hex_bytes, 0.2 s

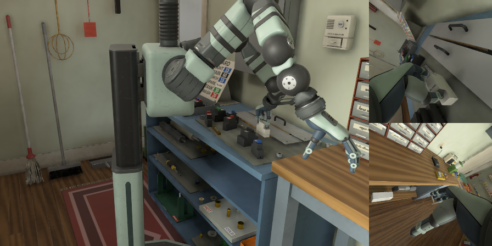R 330 319 656, 0 100 0, 88 0 -48, 81, tips 13 -10 103, 18 89 104, 3 90 105, -11 90 102. L 363 485 1364, 0 100 0, 31 0 -95, 23, tips 12 -14 105, 13 -64 105, 5 -37 54, -9 -34 49. Base. Camera 566, 0 33 94, 100 -1 0

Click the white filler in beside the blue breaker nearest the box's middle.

8008008008008008000008008008008008008008008008008008008007FD7FF66A800800800E398088047F48008008008007F37ED8007F07F1800800800
